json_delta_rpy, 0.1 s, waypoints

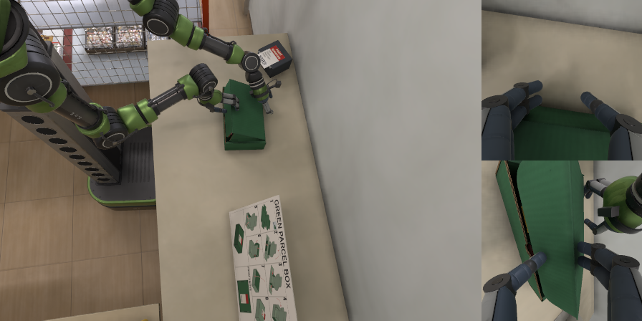R 533 -13 940, 68 0 -74, 74 0 68, 43, tips 0 -31 145, 12 29 146, -12 29 146. L 706 42 870, 44 0 -90, 9 -100 4, 55, tips 0 37 145, 12 -35 147, -12 -36 147. Base. Camera 446 -613 2103, 10 31 -95, 100 -5 8

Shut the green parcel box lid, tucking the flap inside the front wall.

{"right": {"position": {"x": 2.1, "y": 0.7, "z": -3.1}, "rotation": {"roll": 0.1, "pitch": -2.2, "yaw": 0.1}, "grip": 0.17, "thumb": {"thumb_x": 0.0, "thumb_y": 12.0, "thumb_z": -3.1}, "index": {"index_x": 0.0, "index_y": -9.2, "index_z": -1.7}, "middle": {"middle_x": 0.0, "middle_y": -9.4, "middle_z": -1.7}}, "left": {"position": {"x": -0.4, "y": -0.1, "z": -0.6}, "rotation": {"roll": -0.1, "pitch": -0.1, "yaw": 0.2}, "index": {"index_x": 0.0, "index_y": -0.4, "index_z": 0.0}, "middle": {"middle_x": 0.0, "middle_y": -0.2, "middle_z": 0.0}}, "base": {"forward": 0.3, "left": -0.7, "turn_left": 0.0}}
